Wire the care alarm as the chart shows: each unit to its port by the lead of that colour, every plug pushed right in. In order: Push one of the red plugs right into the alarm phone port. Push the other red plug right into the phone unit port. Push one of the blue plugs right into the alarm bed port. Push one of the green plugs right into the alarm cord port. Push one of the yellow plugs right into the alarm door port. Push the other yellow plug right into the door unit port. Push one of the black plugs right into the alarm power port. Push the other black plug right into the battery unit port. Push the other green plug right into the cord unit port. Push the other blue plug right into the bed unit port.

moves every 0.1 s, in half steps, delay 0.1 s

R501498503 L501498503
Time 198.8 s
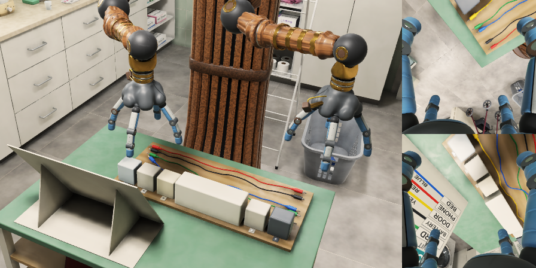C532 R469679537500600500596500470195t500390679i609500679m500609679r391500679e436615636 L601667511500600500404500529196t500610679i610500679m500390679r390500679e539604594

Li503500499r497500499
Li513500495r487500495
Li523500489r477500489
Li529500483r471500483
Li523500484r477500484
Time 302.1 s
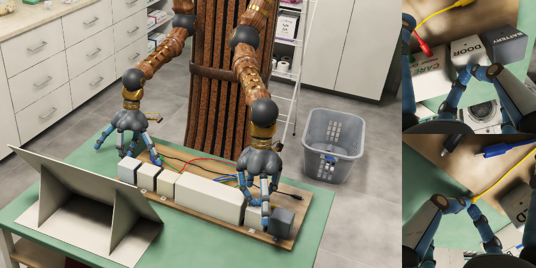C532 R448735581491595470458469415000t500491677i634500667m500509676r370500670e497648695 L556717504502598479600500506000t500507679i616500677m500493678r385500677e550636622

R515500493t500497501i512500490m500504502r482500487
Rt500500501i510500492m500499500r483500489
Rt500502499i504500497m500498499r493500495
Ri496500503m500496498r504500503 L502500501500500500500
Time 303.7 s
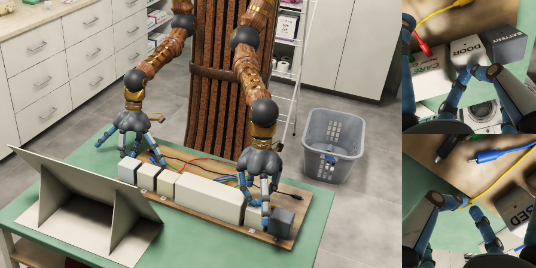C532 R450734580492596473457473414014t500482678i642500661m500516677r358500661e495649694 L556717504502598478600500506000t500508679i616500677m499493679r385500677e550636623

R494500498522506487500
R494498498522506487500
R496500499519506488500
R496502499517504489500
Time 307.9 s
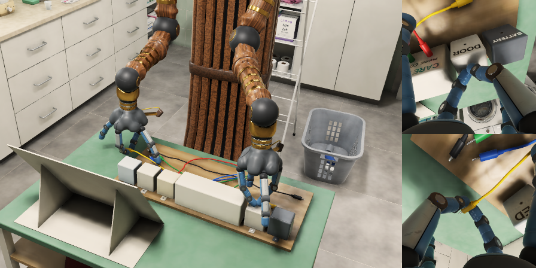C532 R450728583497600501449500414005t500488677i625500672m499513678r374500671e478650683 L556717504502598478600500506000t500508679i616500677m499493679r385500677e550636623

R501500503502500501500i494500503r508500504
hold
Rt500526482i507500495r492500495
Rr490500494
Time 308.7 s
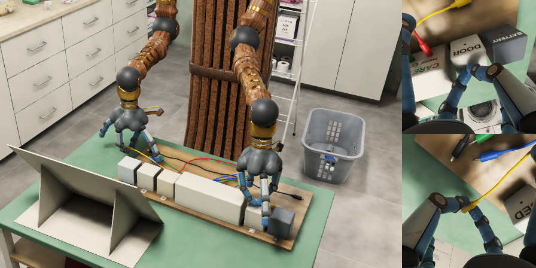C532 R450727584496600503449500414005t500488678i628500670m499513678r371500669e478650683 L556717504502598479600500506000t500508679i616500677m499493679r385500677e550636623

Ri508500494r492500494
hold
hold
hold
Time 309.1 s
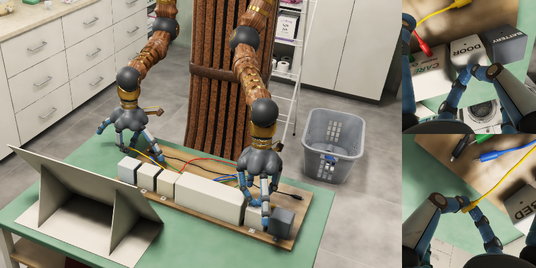C532 R450727584496600503449500414005t500488678i639500661m499513678r360500661e478650683 L556717504502598479600500506000t500508679i616500677m499493679r385500677e550636623

R511480504502494505500
R526462504505486508500
R548458490505472510500
R562464478503460510500
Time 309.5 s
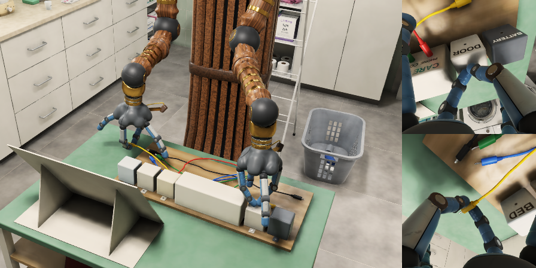C532 R454722584492600504455500410005t500488678i640500661m499513678r360500661e479650683 L556717504502598479600500506000t500508679i616500677m499493679r385500677e550636623

R567472470503454510500
R567480465502454507500
R565486465500452504500
R563488464501452503500
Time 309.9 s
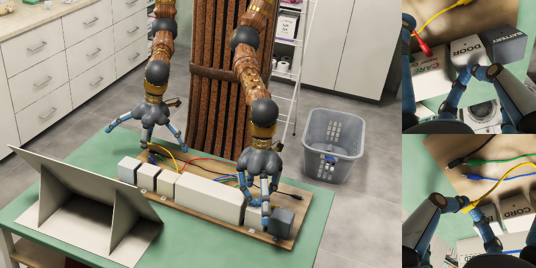C532 R468717577484599502489500401005t500488678i640500661m499513678r360500661e477649680 L556717504502598479600500506000t500508679i616500677m500493679r385500677e550636623

R563490462499452502500
R563490462499452504500e469492463
R563490462499454504500
R561490463497454501500
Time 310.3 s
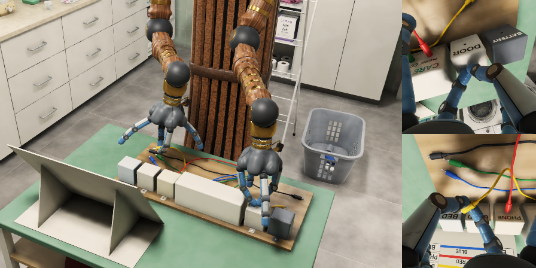C532 R482715568481598496526501403005t500488678i640500661m499513678r360500661e472648673 L556717504502598479600500506000t500508679i616500677m500493679r385500677e550636623

R565490463498452499500
R563490464497452501500
R562490461496452500500
R562494461496452500500
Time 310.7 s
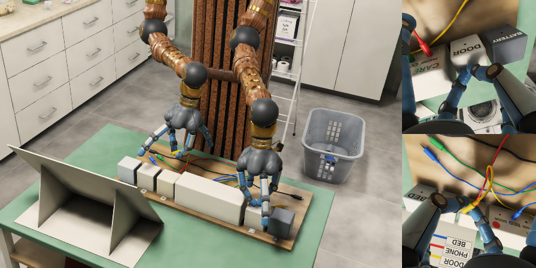C532 R495713559482598488558501419005t500488678i640500661m499513678r360500661e467646664 L556717504502598479600500506000t500508679i616500677m500493679r385500677e550636623

R562498461497452501500
R560506461497454501500e481478444
R553528460496458499500e486478446
R542548462496464499500
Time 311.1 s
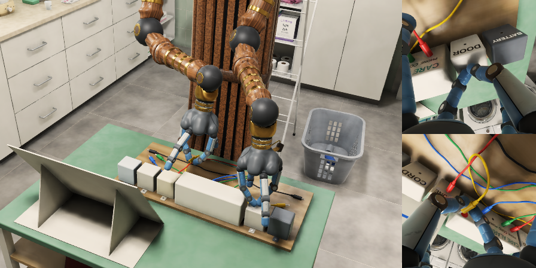C532 R509714550486597481583502444005t500488678i640500661m499513678r360500661e464642653 L556717504502598478600500506000t500508679i616500677m500493679r385500677e550636623

R523556474497478497500
R504556489
R495542496
R496526499
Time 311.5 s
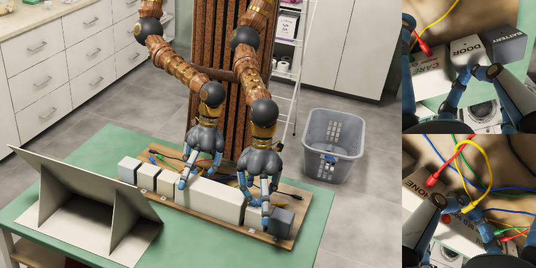C532 R513726544489597479590501456005t500488678i640500661m499513678r360500661e464639645 L556717504502598479600500506000t500508679i616500677m500493679r385500677e550636623

R497510501
R499502502
hold
hold
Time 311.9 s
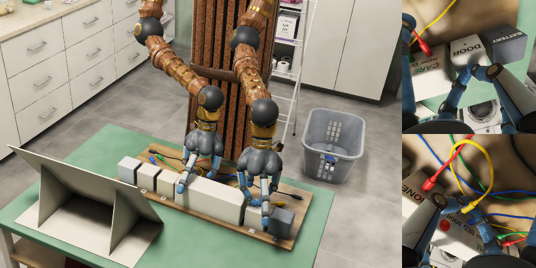C532 R513729544490597478590500456005t500488678i640500661m499513678r360500661e464639645 L556717504502598479600500506000t500508679i616500677m500493679r385500677e550636623

hold
R498502499503500499500 L501506503
R499506497505502498500 L501510503t500486492i504500498m500519487r495500498
R499504497504502500500 L501516503t500477484i506500497m500532475r493500497
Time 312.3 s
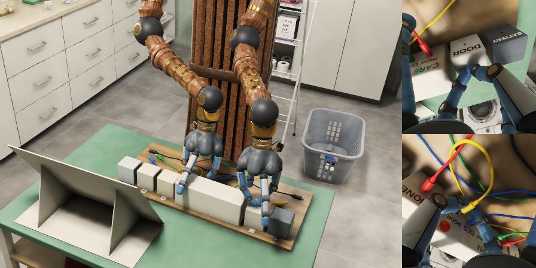C532 R512729544490597479590500456005t500488678i640500661m499513678r360500661e464639645 L556717504502598478600500506000t500508679i616500677m500493679r385500677e550636623

R497500497503500499500 L501518503t500471478i503500498m500540465r496500499
R498498495503500499500 L501520503i499500500r501500501
R496498492503500499500 Li497500502r504500502
R495500490 L501518503i497500502r504500502
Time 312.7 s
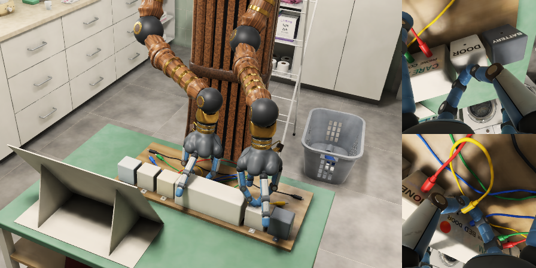C532 R512729543491598482589500455005t500488678i640500661m499513678r360500661e464637642 L556717504502598478600500506000t500506678i619500675m499494678r380500675e551636623

R495500490 Lt500472479
R493498489 Li498500501r502500501
R494498487
R496498488
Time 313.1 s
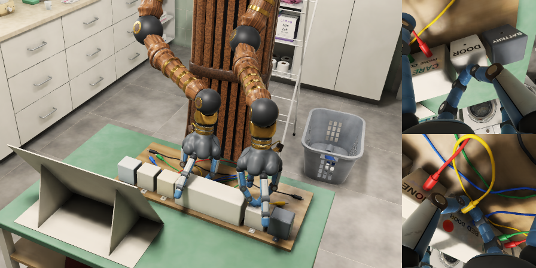C532 R511729541491598483589500455005t500488678i640500661m500513678r360500661e464636640 L556717504502598478600499506000t500506678i617500677m499494678r383500677e551636623

Li499500500
hold
hold
Rt500514492m500480488
Rt500499500m500499500
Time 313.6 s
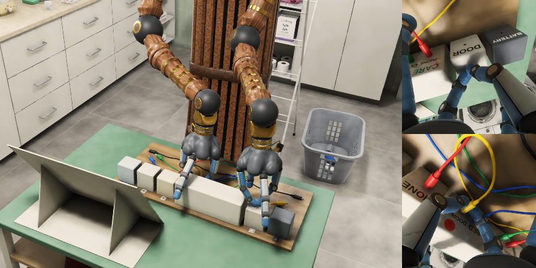C532 R511729541491598483589500455005t500488678i640500661m500513678r360500661e464636639 L556717504502598478600499506000t500506678i615500677m499494678r384500677e551636623

Rm500501500
Rt500499499m500501499
Rt500499499m499502499
Rt500499499m499503500
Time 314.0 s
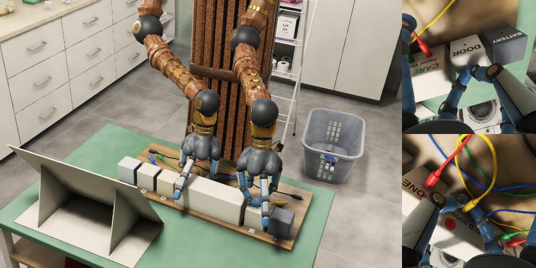C532 R511729540491598482589500455010t500484678i640500661m501514677r360500661e464636639 L556717504502598478600499506000t500506678i616500677m499494678r384500677e551636623

R500500500t500498499m498505500
Rm498505501
Rt500499500m498506501
Rm499506502
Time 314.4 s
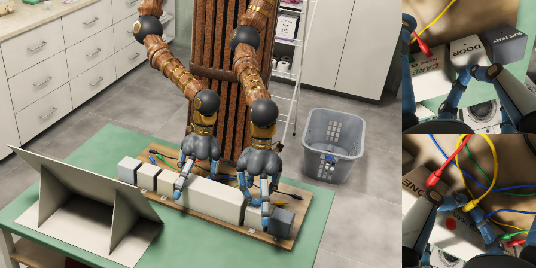C532 R510729540491598482589500455013t500482677i640500661m500515676r360500661e464636639 L556717504502598478600499506000t500506678i616500677m499494678r384500677e551636623

R503500503m499506503
R507500511
R511500517m500506503
R513500522m501505503
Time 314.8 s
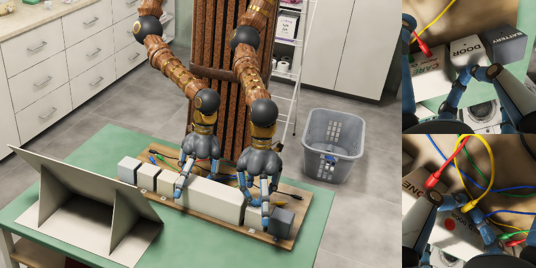C532 R511729541491598482589500455015t500482678i640500661m498517677r360500661e464636640 L556717504502598478600499506000t500506678i616500677m499494678r384500677e551636623

R513500522m502505503
R512500519
R508498512499498502500m502501500
Ri501500500m501499499r499500500
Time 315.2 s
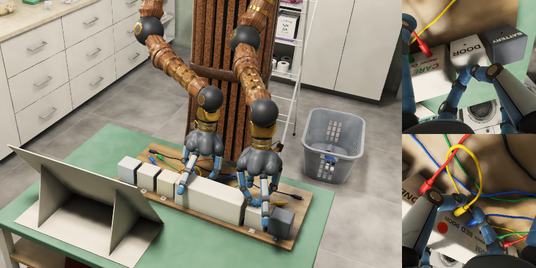C532 R514729545491598482590500455020t500482678i640500661m500522680r360500661e465638644 L556717504502598478600499506000t500506678i616500677m499494678r384500677e551636623

Rt500499501i503500499m500498499r497500499
Rt500498501i502500500r496500498
Ri503500499r497500498
Ri503500498
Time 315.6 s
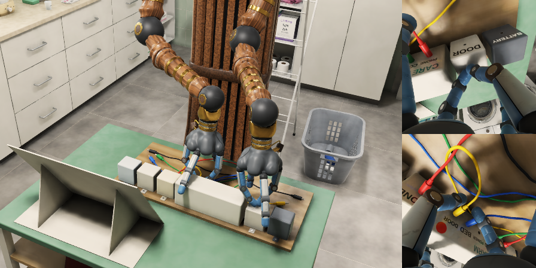C532 R514729546491598482590500456019t500481679i643500660m500520679r356500659e465638644 L556717504502598478600499506000t500506678i616500677m499494678r384500677e551636623

Rr499500499
R499500502
hold
hold
R500500500
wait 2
R498498499
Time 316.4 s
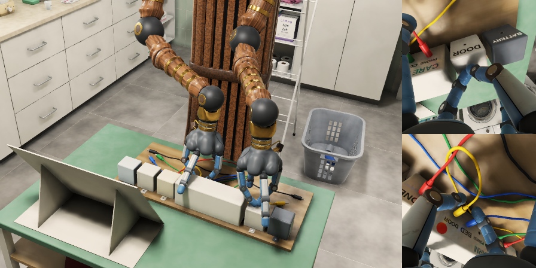C532 R513729546491598482590500456020t500480679i646500658m500520679r355500658e465639644 L556717504502598478600499506000t500506678i616500677m499494678r384500677e551636623

R496496499501502498500
hold
hold
hold
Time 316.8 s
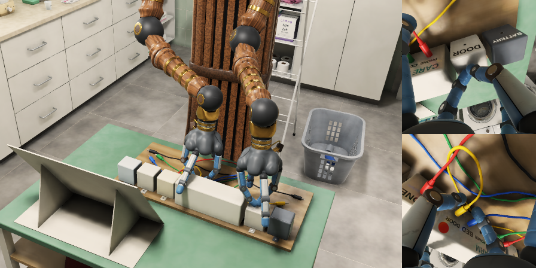C532 R513728546492598482589500455020t500480679i646500658m500520679r355500658e465638644 L556717504502598478600499506000t500506678i616500677m499494678r384500677e551636623

Rt500511499i505500495m500493499r500500499
hold
Rt500510499m500493499r501500500
Rm500493499r504500502
Rt500504499m500493499r504500503
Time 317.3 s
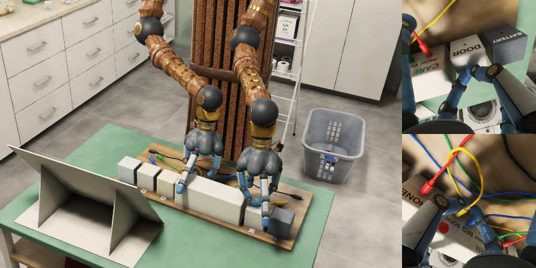C532 R513728546491598482589500455004t500490678i650500653m500514678r355500658e465638644 L556717504502598478600499506000t500506678i616500677m499494678r384500677e551636623

Rt500506498m500493499r503500502
Rt500508496m500493499
Rt500510494m500491498
Rt500510493m500488495
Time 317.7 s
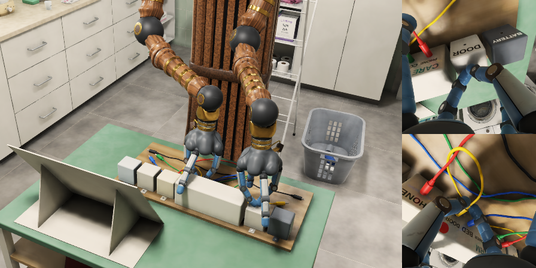C532 R513728546491598482589500455002t500491679i651500653m500513680r360500660e465638644 L556717504502598478600499506000t500506678i616500677m499494678r384500677e551636623

Rt500510492m499485491
hold
hold
Rt500501501i501500498m499496498
